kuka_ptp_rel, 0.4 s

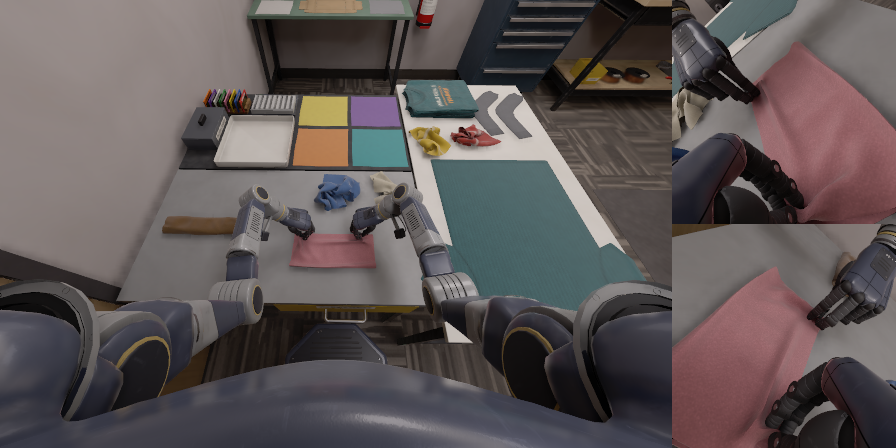R joints 9 29 -18 49 47 -77 -95, 487 -93 778, 0 0 -100, -2 100 0, 0, tips 15 43 124, 24 56 126, 8 55 126, -10 43 56, -22 42 51. L joints 0 26 7 52 34 -83 -101, 483 122 778, 0 0 -100, -2 100 0, 0, tips 14 -45 123, 24 -54 126, 6 -57 125, -11 -43 56, -22 -42 51. Torso joints 685. Base. Head 0 60. Camera 100 0 1530, 50 0 -87, 0 -100 0

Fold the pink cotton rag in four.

R: PTP_REL {A1 0.53, A2 -0.06, A3 0.09, A4 0.14, A5 -0.11, A6 -0.42, A7 -0.40}
R: GRIP(29.7)
R: SET_thumb({thumb_x -1.9, thumb_y -35.1, thumb_z 6.4})
R: SET_index({index_x 2.5, index_y 21.7, index_z 2.6})
R: SET_middle({middle_x 0.5, middle_y 23.9, middle_z 3.2})
R: SET_ring({ring_x 0.1, ring_y -3.1, ring_z 8.3})
R: SET_little({little_x 0.7, little_y -2.0, little_z 7.8})
L: PTP_REL {A1 0.47, A2 0.01, A3 0.06, A4 -0.05, A5 -0.08, A6 -0.27, A7 -0.43}
L: GRIP(30.1)
L: SET_thumb({thumb_x -1.0, thumb_y 35.6, thumb_z 6.9})
L: SET_index({index_x 1.6, index_y -25.8, index_z 3.3})
L: SET_middle({middle_x 0.5, middle_y -17.7, middle_z 3.9})
L: SET_ring({ring_x 0.1, ring_y 3.1, ring_z 7.9})
L: SET_little({little_x 0.0, little_y 1.2, little_z 5.3})
